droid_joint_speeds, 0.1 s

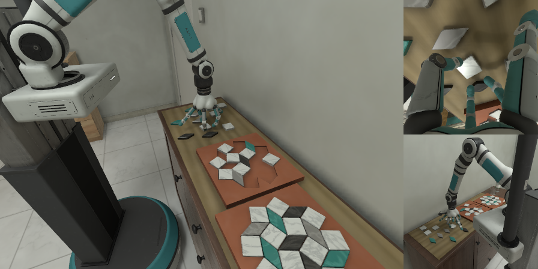R joints -21 48 109 -1 23 85, 512 175 845, 0 -1 -100, 45 -89 1, 59, tips 0 -38 147, 110 -35 132, 22 30 147, -22 30 147, -113 -37 129. Torso joints 779. Base. Camera 486 -600 1315, 0 82 -57, 100 -4 -6

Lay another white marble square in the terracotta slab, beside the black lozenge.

[-0.01, 0.01, -0.01, 0.00, 0.00, 0.01, 0.62, 0.000, 0.000, 0.000, 0.000, 0.000, 0.000, 0.000, 0.000, 0.000, 0.000, 0.000, 0.000, 0.000, 0.000, 0.000, 0.000, 0.000, 0.000, 0.00]
